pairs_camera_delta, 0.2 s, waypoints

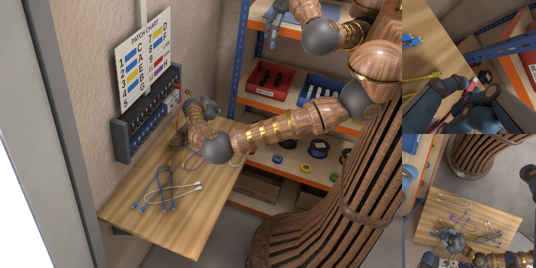R 349 -378 1455, 8 87 49, -71 40 -58, 195, tips 0 -110 179, 109 0 179, 0 109 179, -109 0 179. L 52 -112 1810, 32 -1 95, 7 -100 -3, 0, tips 0 -21 147, 12 -1 181, 0 25 104, -13 0 181. Base. Camera 1254, 5 -75 -66

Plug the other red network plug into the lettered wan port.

R: position x=+0 y=+0 z=+0 thumb thumb_x=+0 thumb_y=+0 thumb_z=+0 index index_x=+0 index_y=+0 index_z=+0 middle middle_x=+0 middle_y=+0 middle_z=+0 ring ring_x=+0 ring_y=+0 ring_z=+0 | L: position x=+3 y=-5 z=-18 rotation rx=+2.4 ry=-1.3 rz=-8.9 thumb thumb_x=+0 thumb_y=-5 thumb_z=-6 index index_x=-16 index_y=+0 index_z=-9 middle middle_x=+0 middle_y=+1 middle_z=+7 ring ring_x=+17 ring_y=+1 ring_z=-9 | base forward=+0 left=+0 turn_left=+0.0
